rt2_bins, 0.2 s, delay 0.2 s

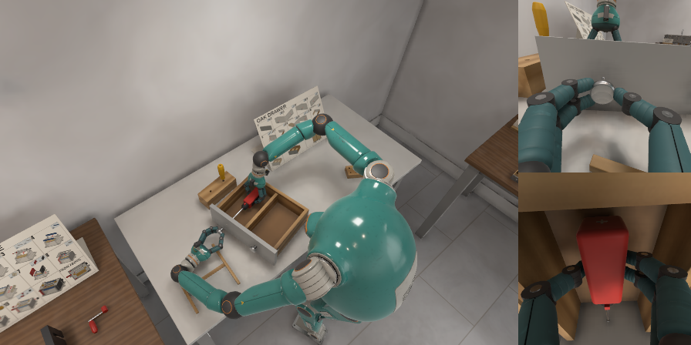R 510 -32 65, 0 27 -96, -100 1 0, 35, tips 0 -26 144, 12 26 146, -12 26 146. L 511 213 69, -2 -100 -2, -100 2 1, 20, tips 0 18 144, 12 -21 146, -12 -18 146. Base. Camera -53 614 1403, 38 -46 -80, -79 -61 -2

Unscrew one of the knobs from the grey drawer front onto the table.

0 128 127 131 128 128 128 214 128 128 128 128 128 128 128 128 128 128 129 128 128 128 128 245 128 128 128 128 128 128 128 128 128 128 128 128
